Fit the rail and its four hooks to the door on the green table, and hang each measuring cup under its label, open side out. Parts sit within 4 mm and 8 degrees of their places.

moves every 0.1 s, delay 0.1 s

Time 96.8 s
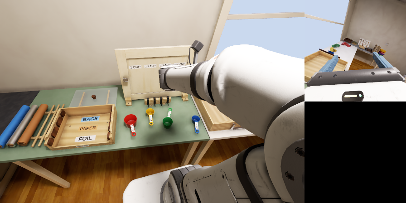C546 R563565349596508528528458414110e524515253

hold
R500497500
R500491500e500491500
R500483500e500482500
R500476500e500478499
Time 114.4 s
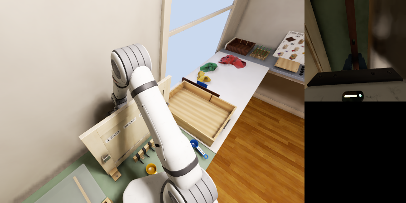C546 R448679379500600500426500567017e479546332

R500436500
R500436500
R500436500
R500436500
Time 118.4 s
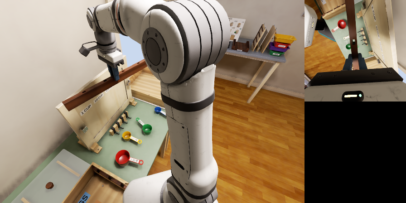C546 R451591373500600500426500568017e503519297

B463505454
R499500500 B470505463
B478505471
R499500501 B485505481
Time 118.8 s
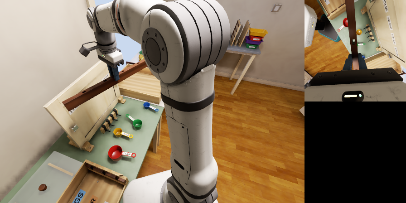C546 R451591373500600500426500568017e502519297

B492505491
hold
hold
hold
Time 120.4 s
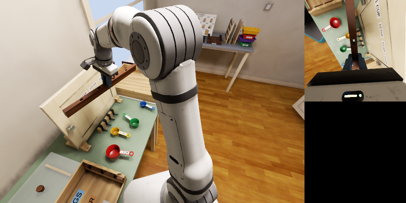C546 R431611384478597509416476550017e495524307

R459543523507487514500
R460541521507488513500
R464537518506491511500
R469532516505494508500
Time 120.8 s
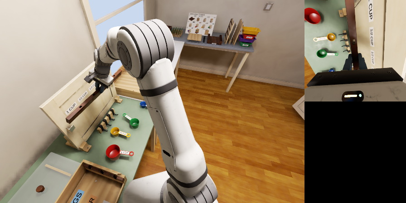C546 R415629393459591512415458533017e487532318

R475525512503496505500
R481518507
R488511503501500501500
R494505501
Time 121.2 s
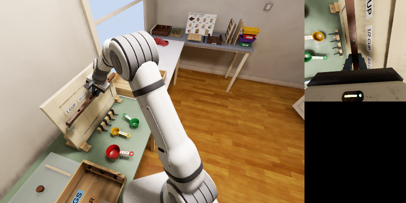C546 R407638396455589513416454528017e481539324

hold
hold
R500499500
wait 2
R499500500
R498501501
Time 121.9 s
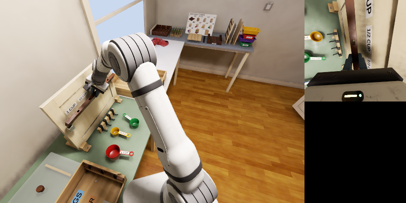C546 R406638397455588514416453528017e480539324

R495503502
R493505503
R493507503
R495507503
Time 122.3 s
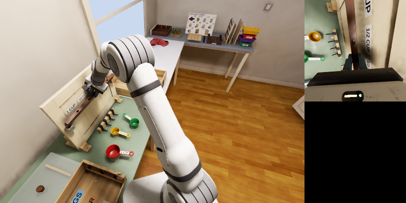C546 R404640398455588513416453528017e478542326

R497506502
R499505502
R500504502501500500500
R500503502
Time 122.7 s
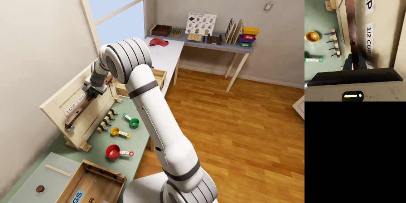C546 R403643399455588513416453528018e477543327

R500502502
R500502502501500501500
hold
R500501501
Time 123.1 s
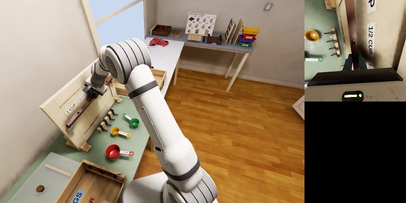C546 R403644399455588515416453527018e477543327

hold
hold
R500500500500500500500
hold
hold
hold
R500499500
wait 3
R500500500500500500510
R500500500500500500509
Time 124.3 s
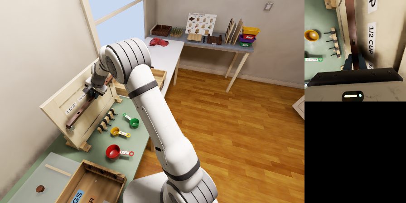C546 R403644399456588515416453527017e477543327

hold
hold
hold
R500500500500500502500
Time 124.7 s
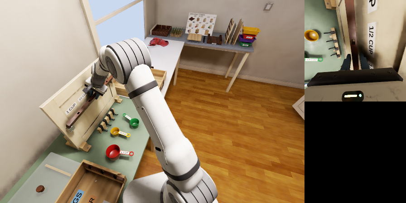C546 R403644399456588515416453527026e477543327

R499500500501499504500
R499498499502499508500
R499497498503499512500
R500496498504499515500
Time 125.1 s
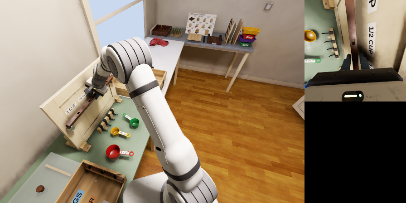C546 R402644399448584516420446526026e479542327

R502496499504500515500
R502496500504500515500
R501496500505500516500
R501496501505501515500
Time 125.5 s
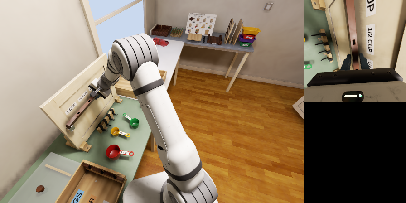C546 R403643398432570520433429522026e483540328

R500496503505501512500
R497497503504501507500
R495499503502501504500
R494500502
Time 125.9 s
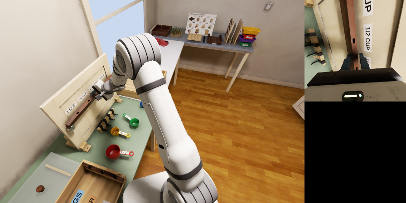C546 R403642399423558525445419518027e483541329

R495501502
R497501501
hold
hold
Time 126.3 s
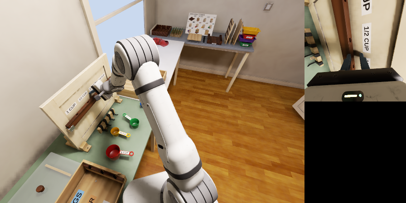C546 R401642400422557526446418518026e482542329

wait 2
R501499499
R505498498
R514496495
R523495492500500500510
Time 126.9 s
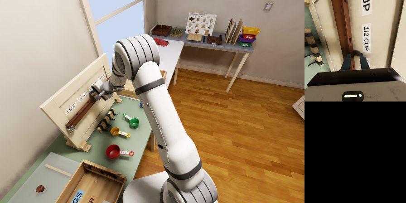C546 R403642399422557526446418518026e484541329

R529498488498501500500
R531506484494504501500
R525518483487510504500
R516529481478517506500
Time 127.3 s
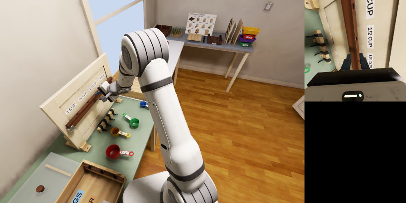C546 R415643394423558526448419525030e489537327

R505536481469523508500
R498539481464528509500
R496540481462530510500
R496540480461530510500
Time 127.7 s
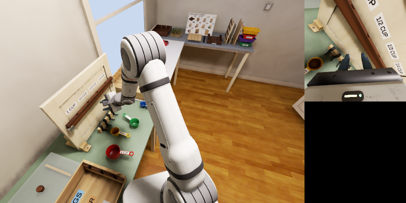C546 R416658386425560526476437574036e484543331

R496540481462529510500
R495539482464528509500
R492537487471523507500
R489534492479516505500
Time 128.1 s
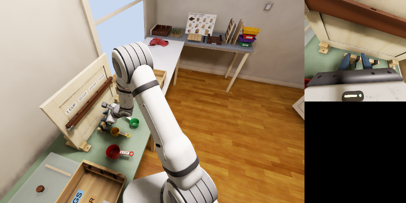C546 R414675378427563525519485597036e475552336

R487530498488509503500
R487524501495504501500
R491516502
R496508501
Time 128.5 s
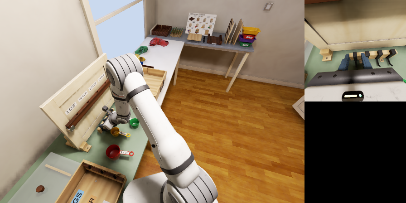C546 R409687377427564524531500595036e469561339

R498502501
hold
hold
hold
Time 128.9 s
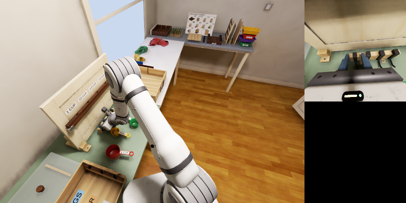C546 R408688377427564524531500595036e469562339

hold
R500501500
R498503500
R494507501
R491510502
R489512502
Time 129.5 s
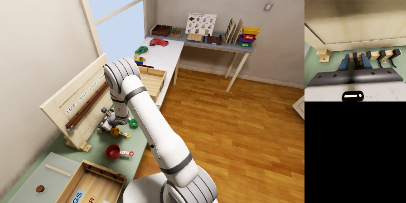C546 R407690378427564524531500595036e467565340

R490512502
R493508501
R497504500
R499501500
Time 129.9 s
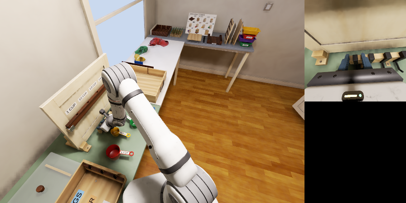C546 R403694378427564524531500595036e465568340

hold
hold
R500500500500500501464
hold
R500500500500500500500
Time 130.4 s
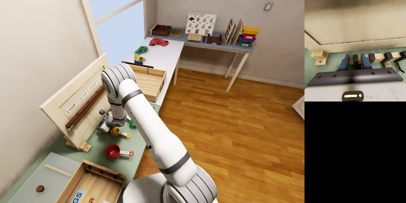C546 R403695378427564524531500595035e465569341

hold
hold
hold
hold
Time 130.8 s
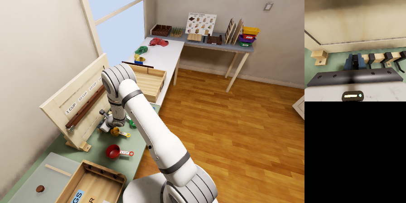C546 R403695378427564524531500595015e464569341

hold
R499498500
R499495501
R499487500
R498479499
R497469496
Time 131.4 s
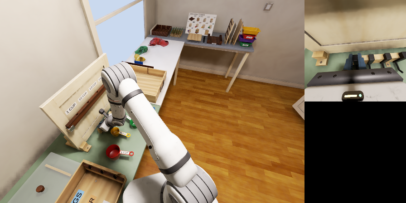C546 R403691378427565524531500595015e466564339

R496460492
R495450486
R495445481
R494441478
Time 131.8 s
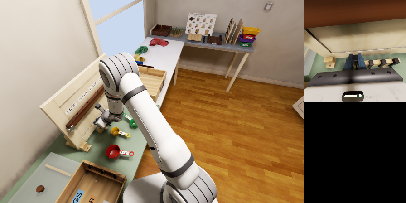C546 R401673374427564524531500595015e470549328

R493440477
R493442478
R494446481
R494456488
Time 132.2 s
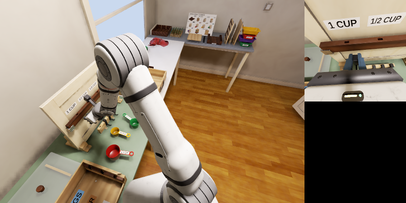C546 R398648365427564524531500595015e479532312

R495466494
R496480499
R498490500
R499496500
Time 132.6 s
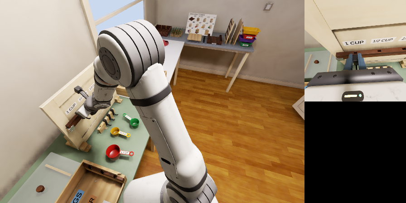C546 R396636363427564524531500595015e483528306

hold
hold
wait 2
R499500501
R497500501
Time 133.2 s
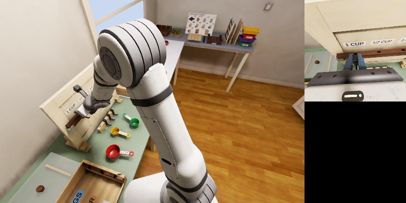C546 R396635363427564524531500595015e483528306

R495500502
R494500502
R494500502
R495500502
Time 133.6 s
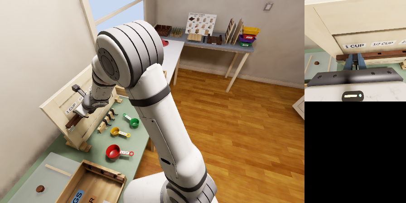C546 R394635364427564524531500595015e482528307

R495500501
R495500501
R495500502
R495500502
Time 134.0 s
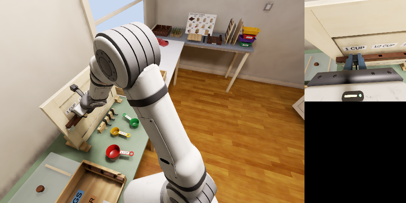C546 R392635364427564524531500595015e481529307

R495501502
R495502501
R496502501
R498503500
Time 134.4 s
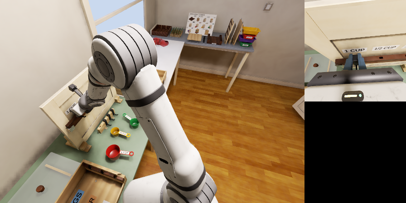C546 R390636365427564524531500595015e479530308

R500504500
R500505500
R500505500
R500505500
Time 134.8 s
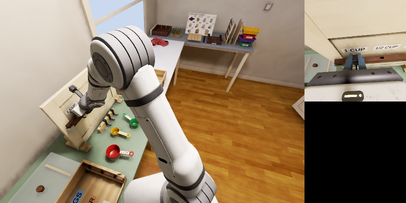C546 R389638365427564524531500595015e478531309

R500505499
R501506500
R501506500
R500506500
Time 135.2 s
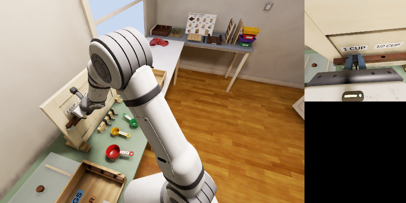C546 R390641365427564524531500595015e477532310

R500505499
R500505499
R500505500
hold
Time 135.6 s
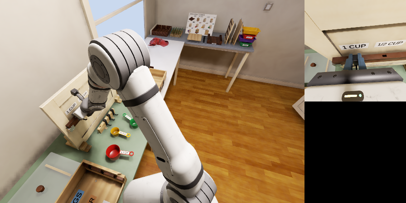C546 R389643365427564524531500595015e476533311

R501501500
hold
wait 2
R500503500
R500505500
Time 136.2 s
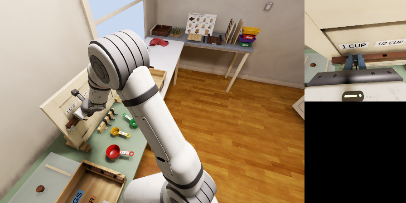C546 R389643365427564524531500595015e476534311

R500500500
hold
hold
hold
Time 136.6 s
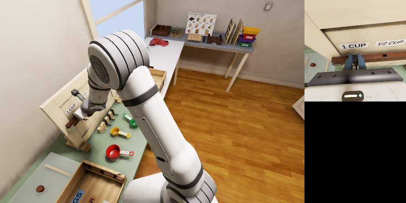C546 R389643365427564524531500595015e476534311

hold
hold
R500500500500500500521
hold
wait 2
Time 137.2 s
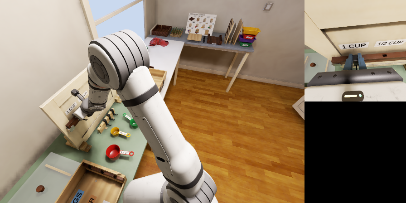C546 R389643365427564524531500595025e476534311

hold
R500500500
hold
R503499499
R507498498
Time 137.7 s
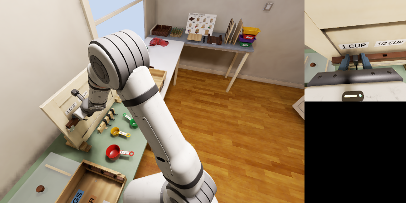C546 R390643365427564524531500595036e476533311

R518497494
R530498491
R541503490
R544510492
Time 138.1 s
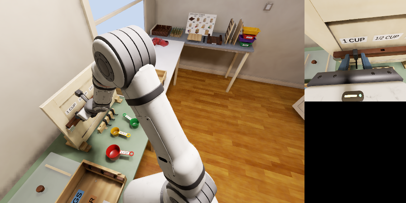C546 R399643362427564524531500595036e482529309

R537521504
R526531517
R516541529
R510546536500500501500
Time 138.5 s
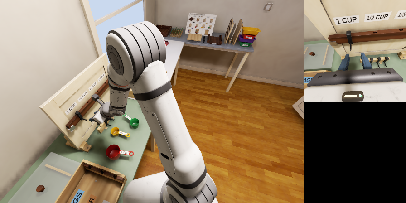C546 R412651364427564524531500595036e484532315

R508548538
R507547538501500501500
R503545533
R499542527
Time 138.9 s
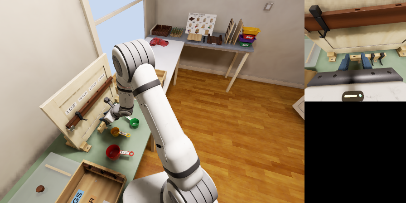C546 R416673381426563524531500595036e479552338

R495536517
R492529509
R492518504
R495509502
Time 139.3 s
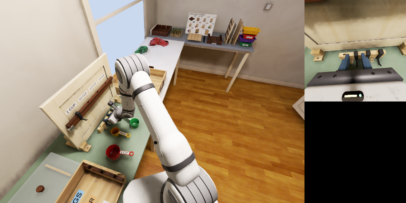C546 R414688388426563524531500595036e475564345

R498503500
hold
hold
R500500500
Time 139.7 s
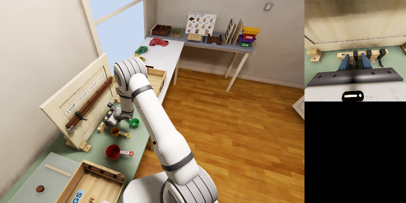C546 R413689388426563524531500595036e474565345

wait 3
R499500500
R497502501
R493505502
R490508504
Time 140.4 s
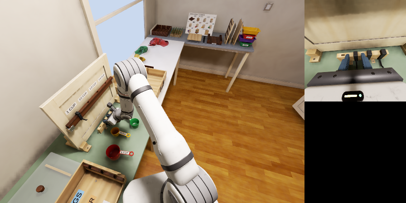C546 R412690389426563524531500595036e474566345

R489509504
R489509504
R492506503
R496504501500500501500
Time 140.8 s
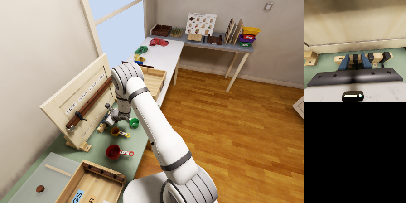C546 R407694390426563524531500595036e470571346

hold
R500500500
hold
R500499500500500500464
hold
R500500500
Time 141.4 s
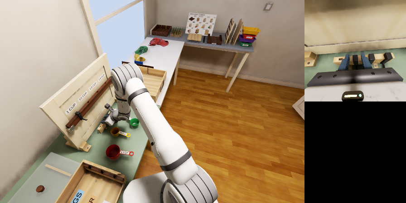C546 R407694390425562524531500595036e470571346

hold
hold
hold
hold
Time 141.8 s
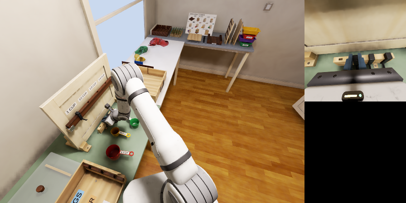C546 R407694390425562524531500595015e470572346

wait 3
R499498500
R499495500
R499487500
R499480500
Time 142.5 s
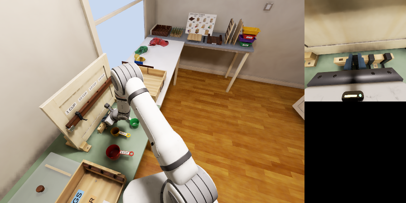C546 R407692390426562524531500595015e470569345

R499470498
R499461497
R499451495
R500444493
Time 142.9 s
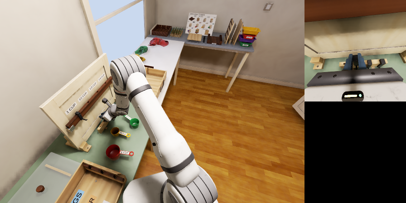C546 R406676389425562524531500595015e474557339

R499439492
R499439491
R499441492
R499445494
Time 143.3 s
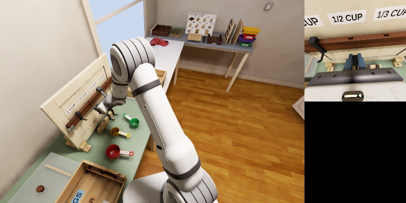C546 R406651386425562525531500595015e482540326

R497456496
R496467498
R497480500
R499490501
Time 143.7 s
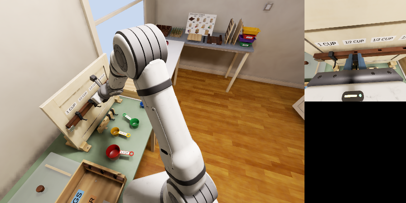C546 R405636385425562525531500595015e486532318

hold
hold
R500500500500500499500
hold
